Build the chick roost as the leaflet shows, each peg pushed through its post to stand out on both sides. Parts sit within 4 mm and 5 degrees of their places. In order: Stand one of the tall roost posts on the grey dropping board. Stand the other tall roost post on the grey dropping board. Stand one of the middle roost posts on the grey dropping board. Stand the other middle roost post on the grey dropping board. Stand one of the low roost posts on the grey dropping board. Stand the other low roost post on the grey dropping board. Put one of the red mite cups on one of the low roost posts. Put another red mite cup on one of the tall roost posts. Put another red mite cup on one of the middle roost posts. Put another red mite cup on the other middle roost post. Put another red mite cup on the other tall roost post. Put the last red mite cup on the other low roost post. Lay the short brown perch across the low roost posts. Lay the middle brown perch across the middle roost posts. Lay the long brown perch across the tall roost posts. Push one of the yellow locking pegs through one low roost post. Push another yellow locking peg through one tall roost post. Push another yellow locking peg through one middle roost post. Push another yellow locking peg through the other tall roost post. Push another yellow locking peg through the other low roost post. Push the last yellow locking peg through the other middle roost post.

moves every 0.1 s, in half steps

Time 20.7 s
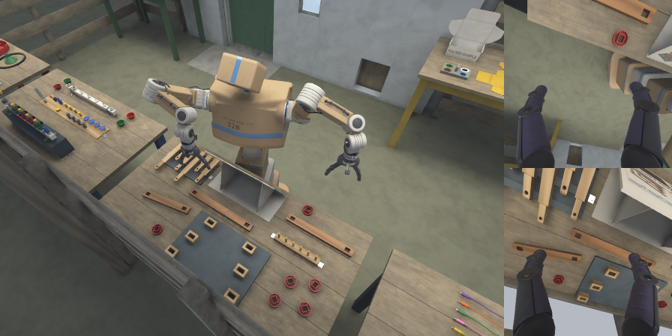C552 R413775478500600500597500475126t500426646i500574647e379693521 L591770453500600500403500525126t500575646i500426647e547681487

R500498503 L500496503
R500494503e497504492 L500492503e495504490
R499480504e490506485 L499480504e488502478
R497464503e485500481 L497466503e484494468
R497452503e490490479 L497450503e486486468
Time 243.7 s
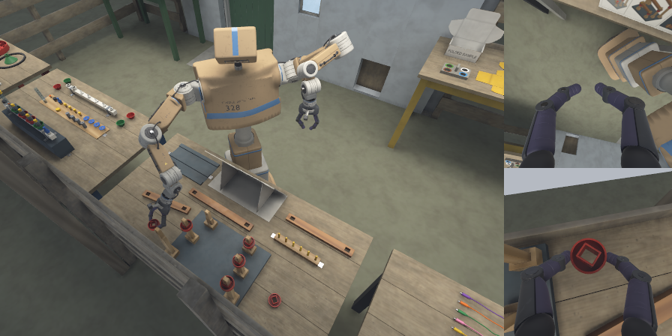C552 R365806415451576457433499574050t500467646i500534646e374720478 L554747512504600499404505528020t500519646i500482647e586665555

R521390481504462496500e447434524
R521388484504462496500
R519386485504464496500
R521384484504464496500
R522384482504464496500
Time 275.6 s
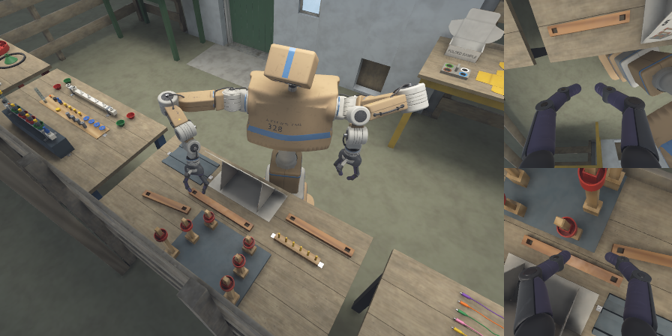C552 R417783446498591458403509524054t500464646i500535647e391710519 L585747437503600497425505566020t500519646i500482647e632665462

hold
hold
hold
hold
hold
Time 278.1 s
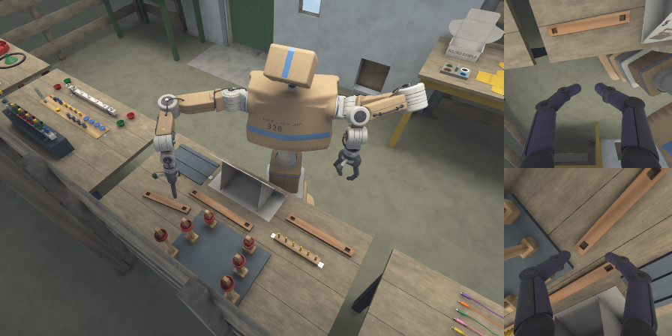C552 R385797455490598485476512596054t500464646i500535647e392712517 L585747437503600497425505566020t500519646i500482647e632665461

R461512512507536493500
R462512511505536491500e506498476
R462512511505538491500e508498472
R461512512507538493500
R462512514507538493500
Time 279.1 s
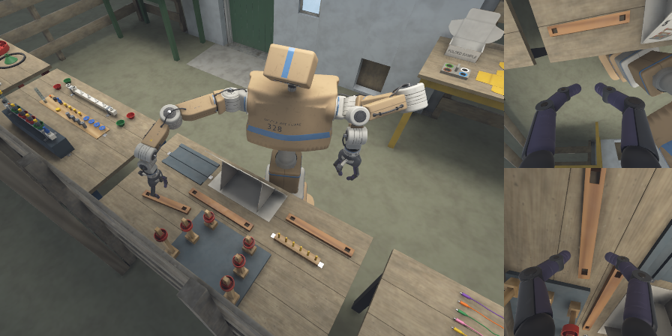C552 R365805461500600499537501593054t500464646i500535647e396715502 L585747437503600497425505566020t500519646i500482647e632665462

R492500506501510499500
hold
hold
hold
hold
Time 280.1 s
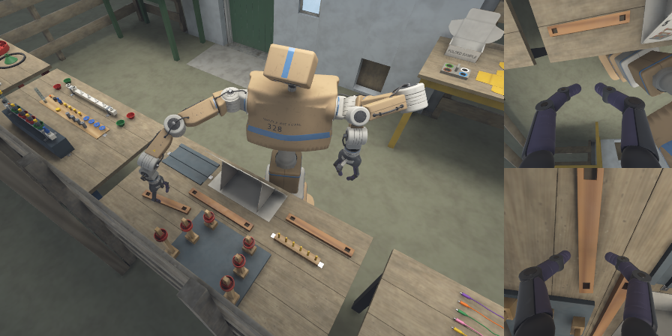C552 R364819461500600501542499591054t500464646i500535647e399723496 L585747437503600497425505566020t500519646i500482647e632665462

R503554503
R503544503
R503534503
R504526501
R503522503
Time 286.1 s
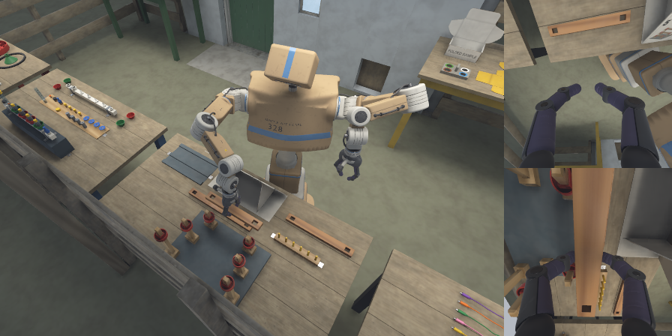C552 R463781417500600501557499582033t500476645i500525646e440694463 L585747436503600497425504566020t500519646i500482647e632665462

hold
hold
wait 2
R497498503
R496498504
hold
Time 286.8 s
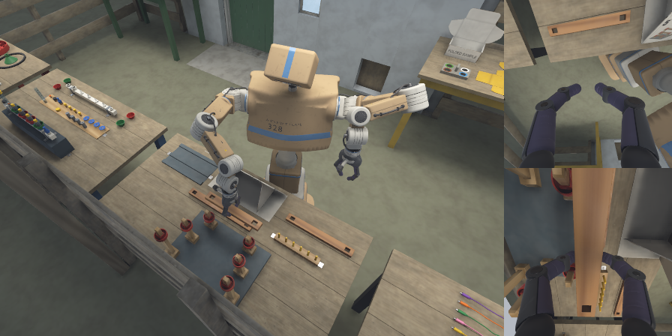C552 R462782417500600501557499582033t500476645i500525646e440694463 L585747437503600497425504566020t500519646i500482647e632665462

hold
hold
R488504489
R480512475
R474522467
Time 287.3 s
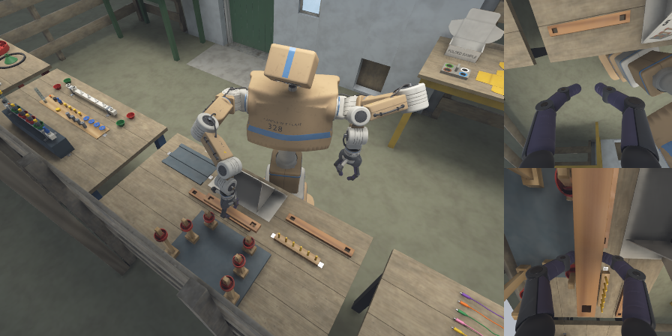C552 R460783414500600501557499582033t500476645i500525646e441695462 L585747437503600497425504566020t500519646i500482647e632665462

R475524468
R478524474
R481522479
R487514488
R493506493
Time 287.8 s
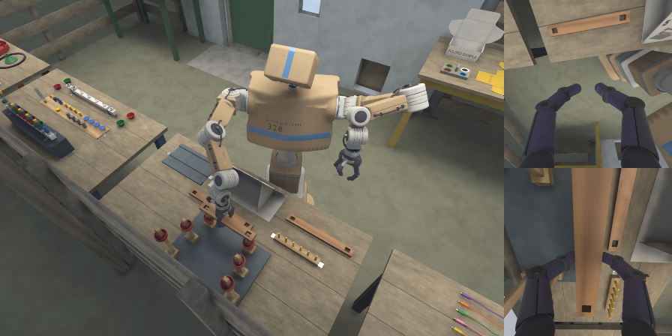C552 R455790407500600501557499582033t500476645i500525646e447702459 L585747436503600497425504566020t500519646i500482647e632665462

hold
hold
hold
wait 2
R499498507
hold
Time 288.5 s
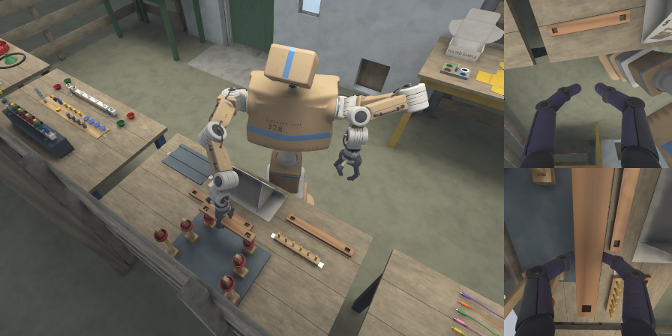C552 R455790407500600501557499582033t500476645i500525646e448702459 L585747436503600497425504566020t500519646i500482647e632665462

hold
hold
R500498506
R500504506
R500508506
R499508504
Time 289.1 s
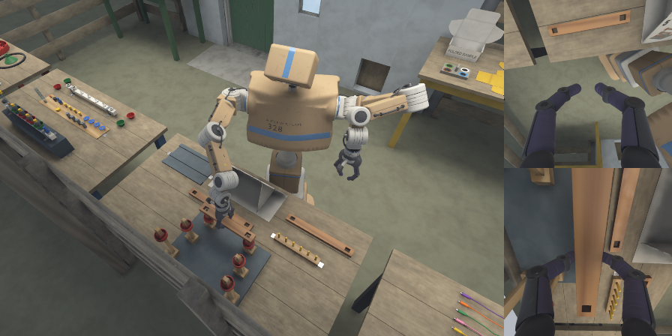C552 R455791407500600501557499582033t500476645i500525646e447703459 L585747437503600497425504566020t500519646i500482647e632665462

R499508504
R499508504
R500508506
R500508506
R500510506
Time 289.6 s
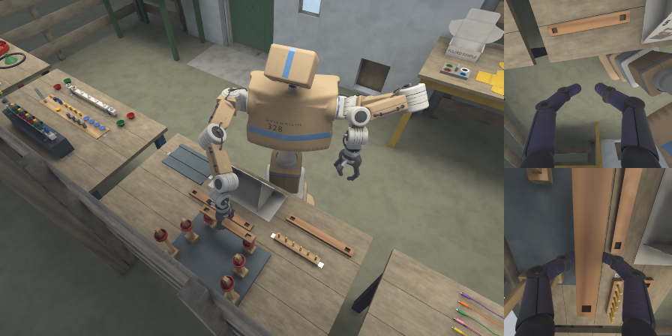C552 R455794407500600501557499582033t500476645i500525646e447705459 L585747437503600497425504566020t500519646i500482647e632665462

R499510504
R499508504
R499508504
R500508506
R500508506
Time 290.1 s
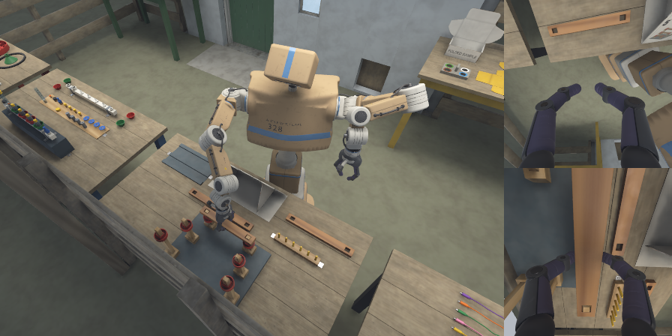C552 R455797407500600501557499582033t500476645i500525646e448707458 L585747436503600497425504566020t500519646i500482647e632665462

R500508506
R499508504
R499508504
R500508503
R502510504
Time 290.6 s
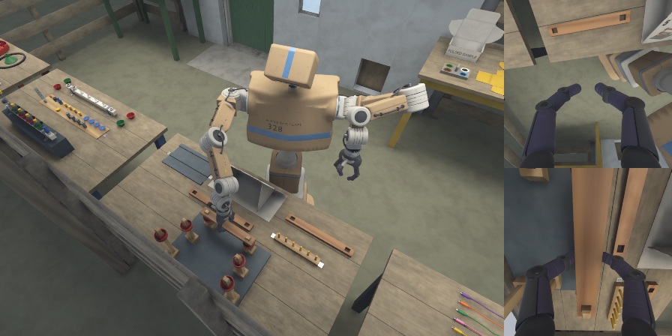C552 R455800407500600501557499582033t500476645i500525646e448709458 L585747436503600497425504566020t500519646i500482647e632665462

R500510506
R500508506
R499508504
R499506504
hold
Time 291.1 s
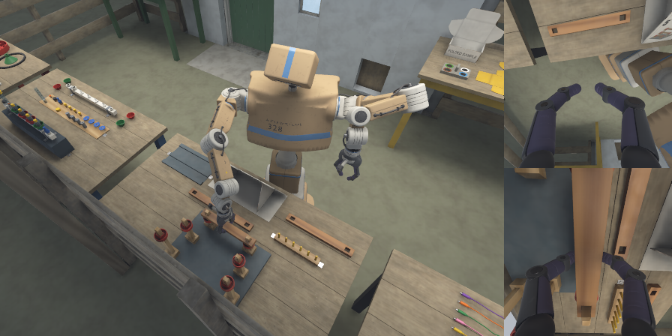C552 R455803407500600501557499582033t500476645i500525646e449711458 L585747437503600497425504566020t500519646i500482647e632665462

R500496506
hold
hold
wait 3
R499498504t500521492i500468487
Rt500504499i500494499
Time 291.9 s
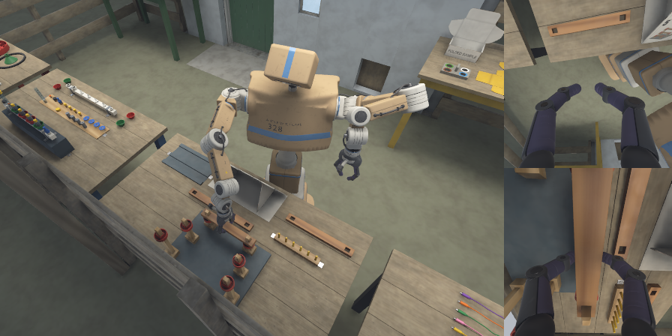C552 R455803407500600501557499582033t500475645i500525646e448711458 L585747437503600497425504566020t500519646i500482647e632665462

R499498504501500499500t500498500i500501500
Rt500496500i500503500
R500498506t500493500i500507500
Rt500492500i500507500
Rt500494501
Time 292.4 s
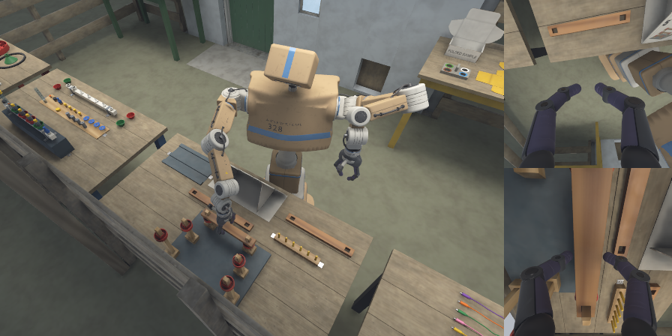C552 R455803407500600502557499582049t500467645i500533646e449712458 L585747436503600497425504566020t500519646i500482647e632665462

Rt500498501i500502500
R499490504
R499476504
R500458508499502499500e490484502
R502440516499504499500
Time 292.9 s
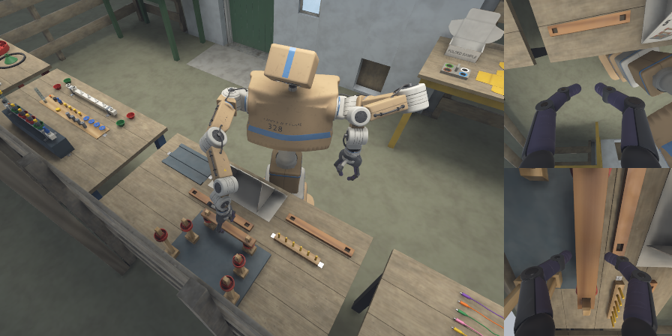C552 R455797407501600501558499581051t500466646i500534646e448709458 L585747436503600497425504566020t500519646i500482647e632665461

R504428531498508496500t500498500i500501500
R509426555498518490500
R512434566495524487500t500499500e408456545
R511460555494522489500e430472539
R511484535497516492500e464484524
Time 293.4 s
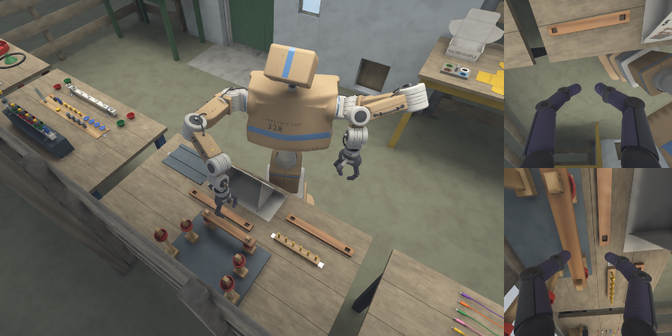C552 R457783418508600495570498572053t500465646i500534646e429698467 L585747437503600497425504566020t500519646i500482647e632665462

R506498517500510494500
hold
hold
hold
B500502502
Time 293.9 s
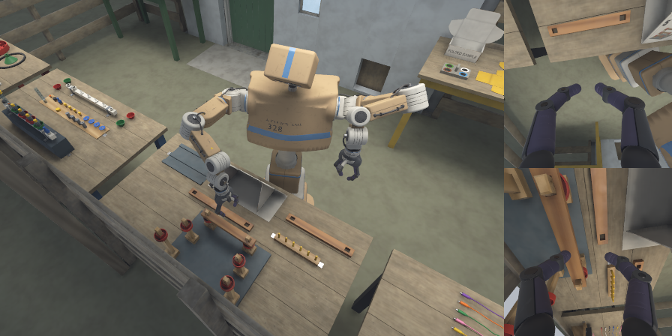C552 R458784419509599496572496570053t500465646i500534646e427698468 L585747436503600497425504566020t500519646i500482647e632665461

B499509512
R503496503 B498521527
B497533543
B496544556
B494551565
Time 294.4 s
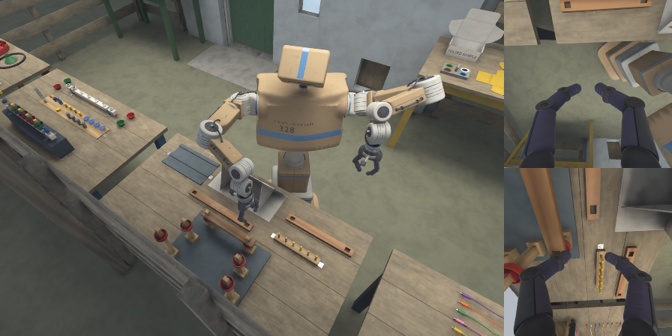C552 R488784409510599497562496579053t500465646i500534646e447697456 L612747443504600498417504555020t500519646i500482647e651666473

B493557573
B493559575
B493556572
B494552567
B495543556
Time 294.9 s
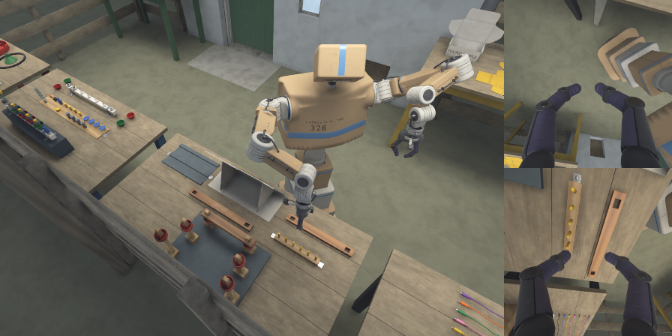C552 R546783402510600499540496592053t500465646i500534646e494697437 L658747466504600498406504533020t500519646i500482647e688665504

B496535545
B498522529
B499510512
hold
hold
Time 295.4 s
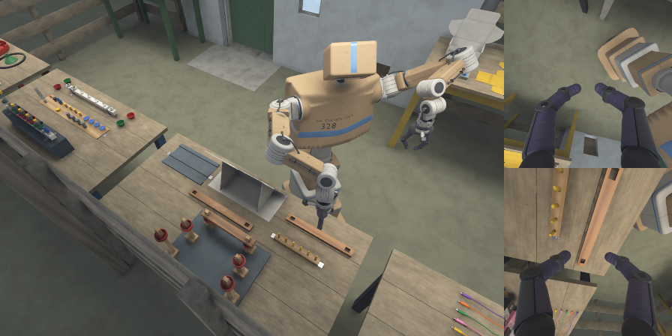C552 R561784403510599500534496594053t500465646i500534646e512698433 L668747474504600499404505527020t500519646i500482647e699665517

hold
hold
hold
hold
hold
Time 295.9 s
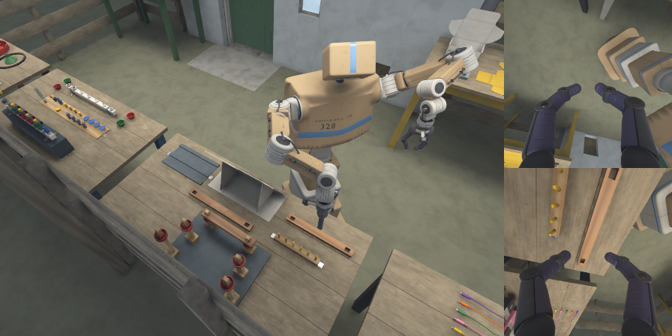C552 R562784403510599500534496594053t500465646i500534646e512697433 L668747474504600499404504527020t500519646i500482647e699665517

R497500503
R500514508497506497500
R505532513496512493500
R508550518493518490500
R508560521491522489500
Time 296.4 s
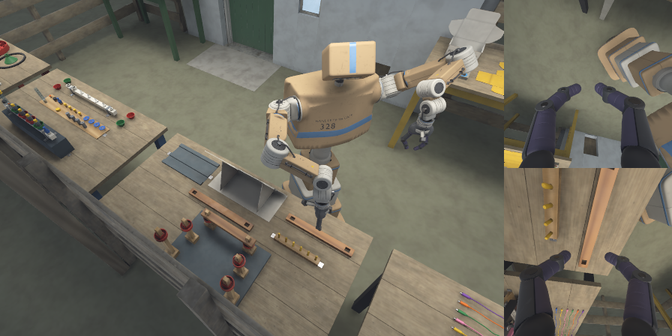C552 R563791405514599495542498591053t500465646i500534646e509702433 L668747474504600499404504527020t500519646i500482647e699665517

R509566525490524488500
R508564524490526488500
R506550520491520489500
R505534515494514492500
R503518508
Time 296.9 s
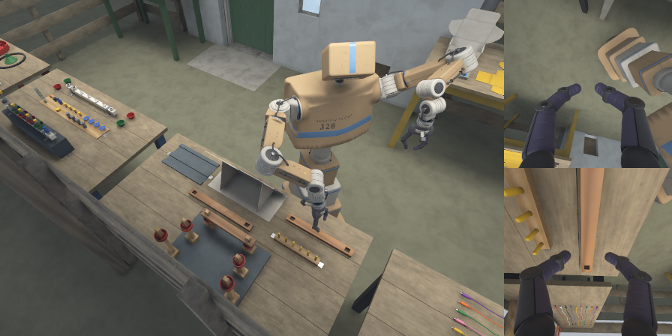C552 R565805409521597485558500582053t500465646i500534646e503713433 L668747474504600499404504527020t500519646i500482647e699665517

R502504504499502499500
hold
hold
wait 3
R500496500
hold
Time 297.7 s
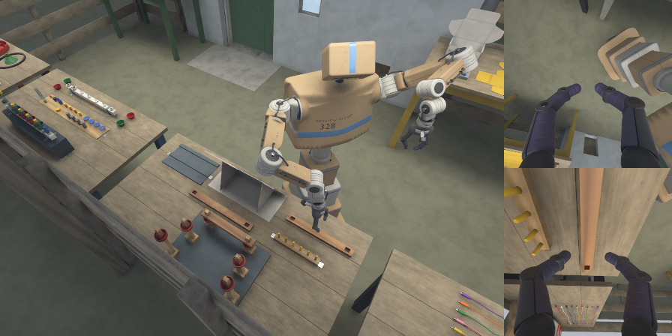C552 R565805409521597485558500582053t500465646i500534646e503714433 L668747474504600499404504527020t500519646i500482647e699665517

hold
hold
R500520503
R500544503
R500562503
R500564503e517538500
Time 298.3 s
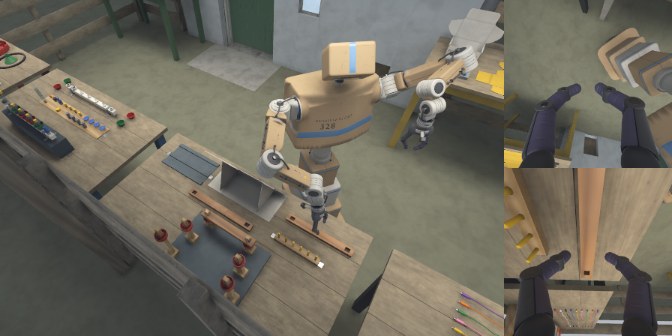C552 R565813409521597485558500582053t500465646i500534646e504719433 L668747474504600499404504527020t500519646i500482647e699665517

R500564503e523536499
R500556503
R499546504
R499536504
R499530501
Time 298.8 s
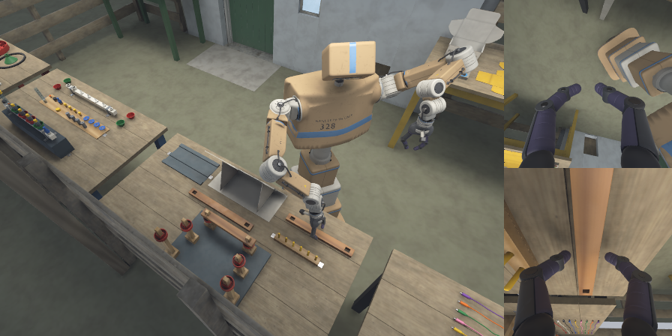C552 R565827409521597485558500582053t500465646i500534646e508727433 L668747474504600499404505527020t500519646i500482647e699665517

R499524501
R499516501
R500506503
R500502503
hold
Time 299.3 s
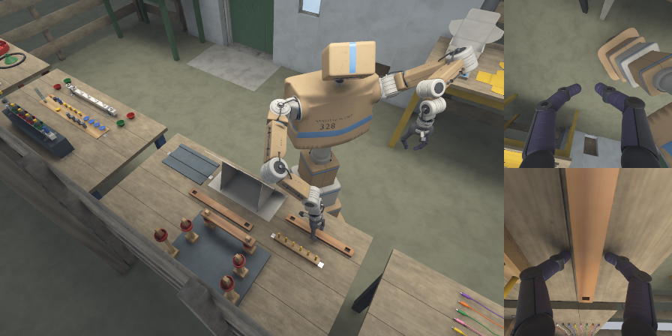C552 R566832409521597485558500582053t500465646i500534646e509730433 L668747474504600499404504527020t500519646i500482647e699665517

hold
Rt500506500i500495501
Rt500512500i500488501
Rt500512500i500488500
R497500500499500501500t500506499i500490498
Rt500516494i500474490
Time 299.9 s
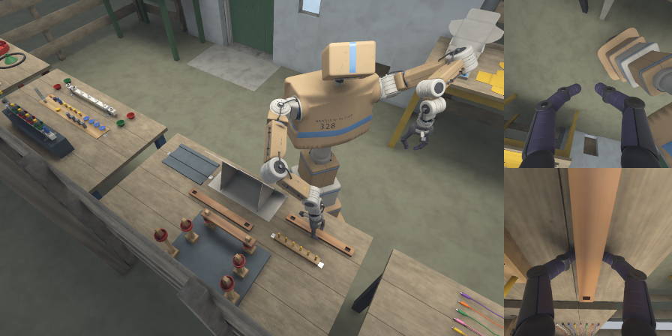C552 R566831409522597485558500582037t500474646i500528647e509730433 L668747474504600499404504527020t500519646i500482647e699665517

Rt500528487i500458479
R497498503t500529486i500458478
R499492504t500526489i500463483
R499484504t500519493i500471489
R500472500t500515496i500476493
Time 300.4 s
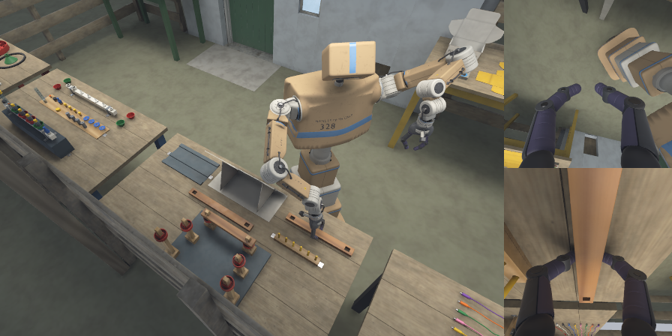C552 R565831409521597485558500582033t500476645i500526646e509730433 L668747474504600499404504527020t500519646i500482647e699665517

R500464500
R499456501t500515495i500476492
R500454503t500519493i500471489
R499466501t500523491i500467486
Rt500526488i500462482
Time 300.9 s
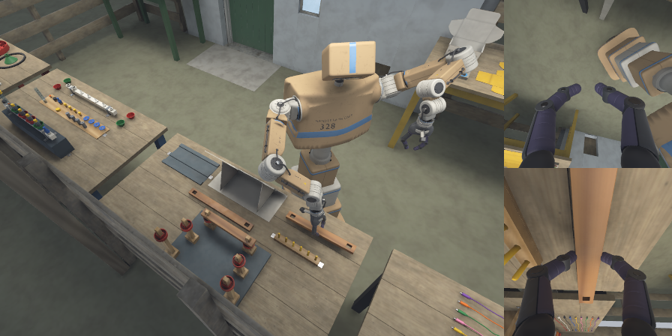C552 R565822409521597485558501582034t500476646i500526646e506724433 L668747474504600499404504527020t500519646i500482647e699665517

Rt500529487i500458479
Rt500532485i500454475
Rt500533484i500452473
hold
R493486499500498500500
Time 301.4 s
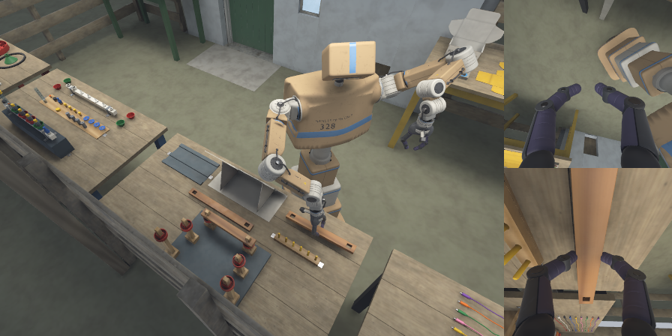C552 R565822409521597485558500582033t500476645i500526646e506724433 L668747474504600499404504527020t500519646i500482647e699665517

R480468489
R465446478501496501500
R454430470501494501500
R448418465501494501500
R445418465501494501500e463446509
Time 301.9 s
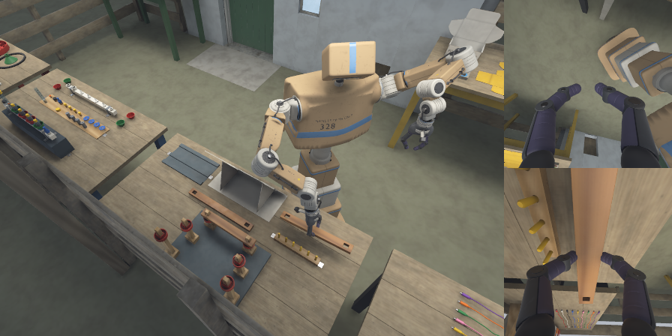C552 R557809403521597486554500584033t500476645i500526646e498715434 L668747474504600499404504527020t500519646i500482647e699665517

R447416463501494501500e471446511
R445416465501494501500e475452512
R448416465501494501500e481456512
R447418463501494501500e486456512
R448418465500494500500
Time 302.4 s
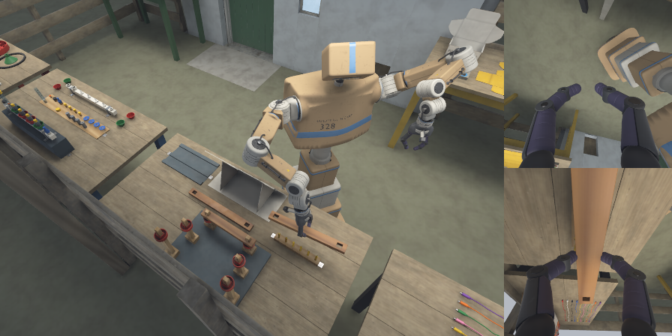C552 R542788393521597489550499587033t500476645i500526646e490702438 L668747474504600499404505527020t500519646i500482647e699665517

R448418465499494501500
R448420467500494503500
R452424469500494503500
R461436474
R471450481501496501500
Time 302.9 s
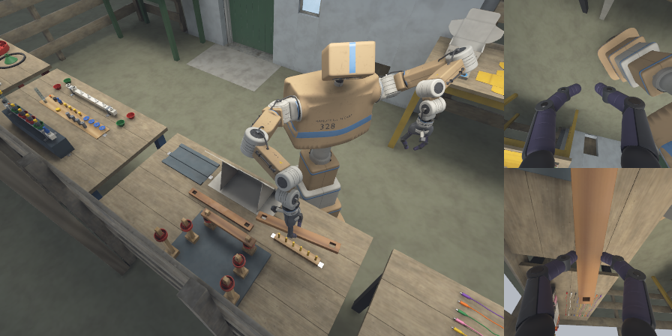C552 R530769385521597490545500589033t500476645i500526646e490693440 L668747474504600499404505527020t500519646i500482647e699665517

R483466489
R491482497
R499492501
hold
hold
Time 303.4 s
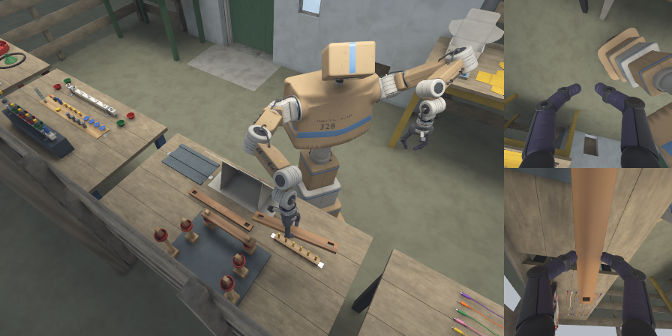C552 R527765383521597491544499590033t500476645i500526646e492691440 L668747474504600499404505527020t500519646i500482647e699665517

B499498499
B497490496
B495479492
B492468488
R487500502499500499500 B489458485
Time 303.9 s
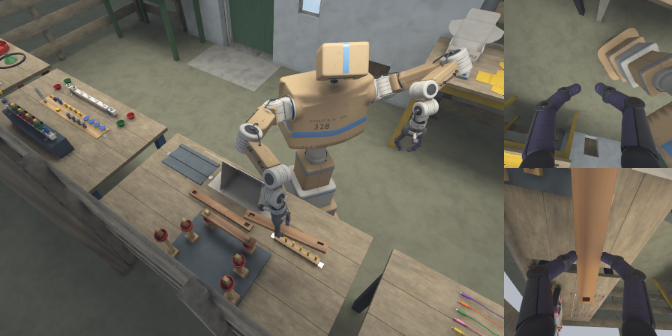C552 R514765384520597490546499589033t500476645i500526646e482691442 L657747472504600499404504529020t500519646i500482647e691665514

B487451482
B486446480
B485442478
B485442478
B486446479
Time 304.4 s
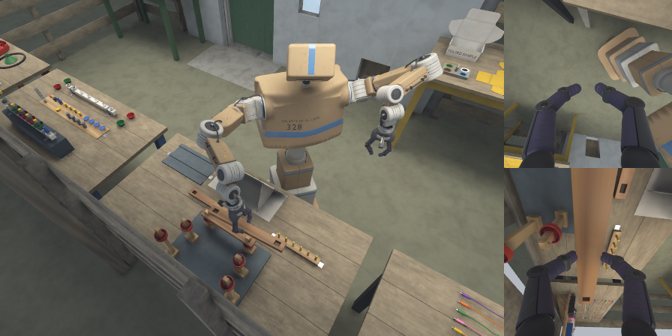C552 R474765389520597488553500585033t500476645i500526646e448691449 L623747466504600498407505536020t500519646i500482647e661665506

B487450481
B489456484
B491466488
B494477491
B497489495
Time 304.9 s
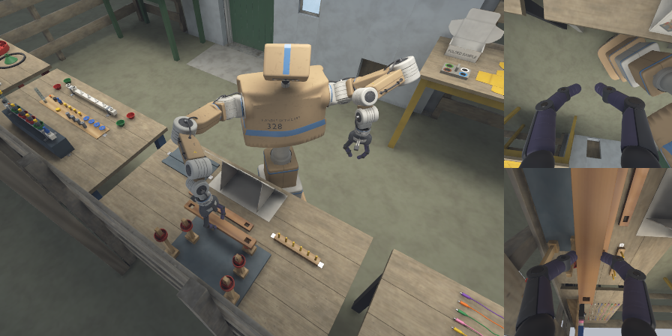C552 R449765394519597487557500582033t500476645i500526646e423691455 L601747464504600498409505540020t500519646i500482647e640666502

hold
hold
hold
hold
R486502495500500500500 L496496504
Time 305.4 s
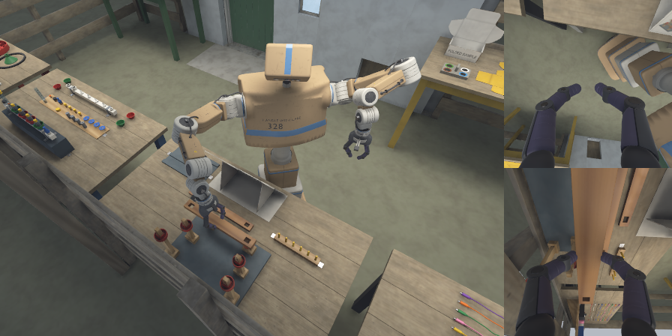C552 R449765394519597487557500582033t500476645i500526646e422691456 L601747464504600498409505540020t500519646i500482647e638665501

R478508482501500501500
R472516474503500503500
R471518472503500503500
R475516477
R478516482501502501500
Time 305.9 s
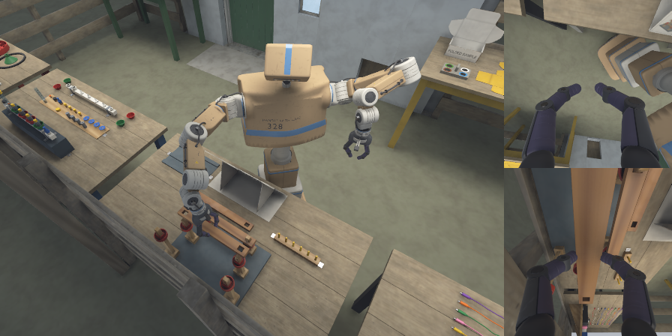C552 R442770387518598490556498583033t500476645i500526646e431695450 L602747463504600498409505540020t500519646i500482647e639665502

R481516488
R484514491
R490506493
R494500497499500501500
hold
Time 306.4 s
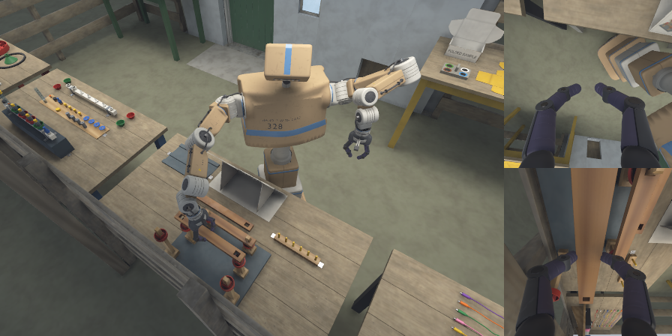C552 R439773384518598490557498582033t500476645i500526646e437699447 L602747464504600498409505540020t500519646i500482647e639665502

R500498506
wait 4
R503496508
R503496511
hold
hold
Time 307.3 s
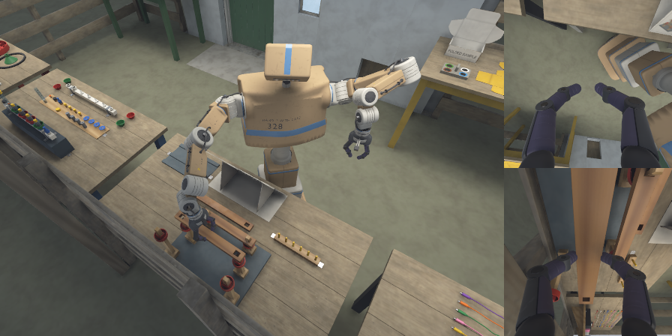C552 R439773384517598490557498582033t500476645i500526646e436698448 L602747464504600498409505540020t500519646i500482647e639665502

hold
hold
R503500506500498500500
R504504504
R504506504
